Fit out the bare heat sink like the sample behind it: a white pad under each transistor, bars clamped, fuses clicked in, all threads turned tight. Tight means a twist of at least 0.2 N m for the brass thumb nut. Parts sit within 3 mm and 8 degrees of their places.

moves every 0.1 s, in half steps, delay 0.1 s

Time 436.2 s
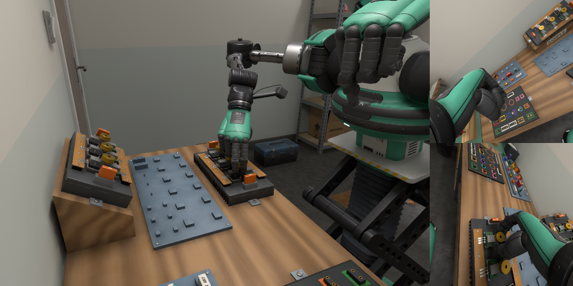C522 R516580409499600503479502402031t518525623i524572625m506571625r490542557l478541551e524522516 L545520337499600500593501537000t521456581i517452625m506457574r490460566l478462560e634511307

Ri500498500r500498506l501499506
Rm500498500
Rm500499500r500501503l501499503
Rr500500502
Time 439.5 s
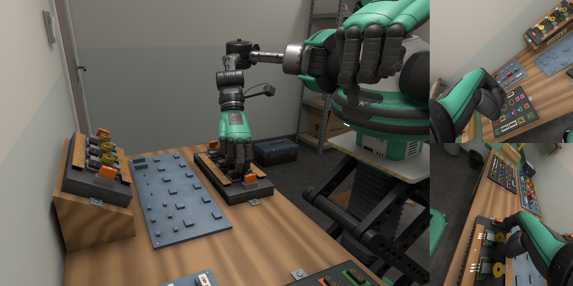C522 R515580408499600503508503400014t506534622i525563625m506563625r490541557l478541552e523522515 L545520337499600500593501537000t521456581i517452625m506457574r490460566l478462560e634511307

Rt508513496i498492497m499492497r500501500
Rt499500500i499500500m501500500r500500501
Rt499499500i499500500m501502500r500499500
Rt500498500i499501500m501502500
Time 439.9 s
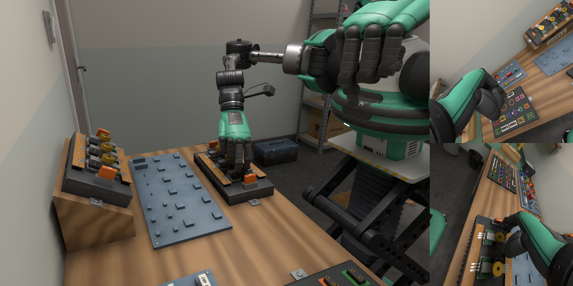C522 R515580408499600503508503400015t507534622i525565625m505564625r490542557l478541551e523522515 L545520337499600500593501537000t521456581i517452625m506457574r490460566l478462560e634511307

Rt501498500i500501500m500501500
Rt501496500i500502500m500502500
Rt504491501i499507499m500506499r500500503l501498503
Rt506491501i499508499m500507499r500499503
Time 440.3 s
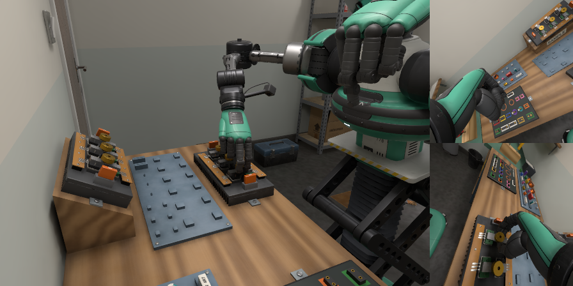C522 R516580409499600503507503400022t507531622i525567626m506568626r490541556l478541551e523522515 L545520337499600500593501537000t521456581i517452625m506457574r490460566l478462560e634511307

Rt506494502i499505500m500505500r500499507l500498505
Rt504497501i500500501m500500501
Rt503499501
Ri500498500r500500502l501500502
